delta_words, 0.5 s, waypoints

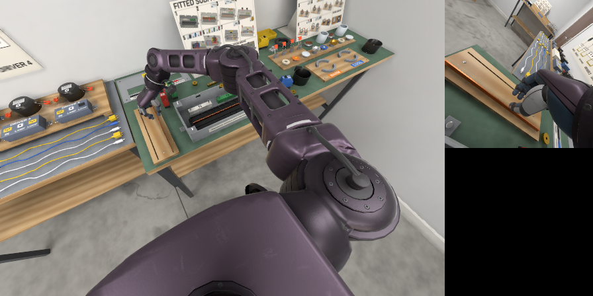R -265 453 389, 0 100 -1, -87 0 -49, 14, tips 13 26 105, 20 52 105, 5 52 105, -9 34 55, -18 33 50. Base. Camera 1376, 0 88 47, 100 0 0

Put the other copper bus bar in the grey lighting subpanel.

R right 1 down 46 away 1 tipaway 0 close 1t500500500i500500500m500500500l500500500 B500500500
